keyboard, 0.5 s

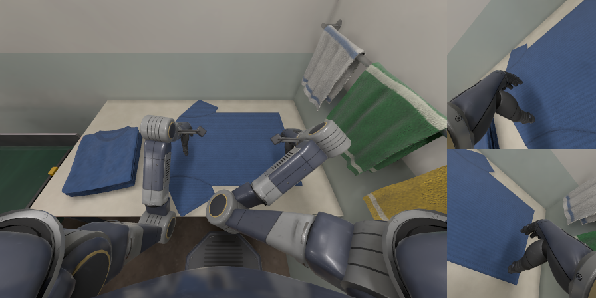R 232 475 331, 1 100 -1, 5 1 100, 87, tips 15 -2 126, 21 98 127, 4 101 126, -12 98 122, -28 99 105. L -147 490 380, 0 100 0, -3 0 -100, 82, tips 15 -1 126, 21 -96 127, 4 -100 125, -12 -98 122, -28 -98 106. Base. Head 0 54. Camera 1454, 0 81 58, 100 0 0

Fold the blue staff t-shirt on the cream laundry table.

R> d35 f42 s8 e4 l1 x18 thumb 0 10 1 index 0 -12 0 middle 0 -12 0 ring 0 -12 0 little 1 -16 6 L> a11 f34 s71 e2 x12 thumb 0 -7 0 index 0 9 0 middle 0 11 0 ring 0 9 0 little 1 8 4
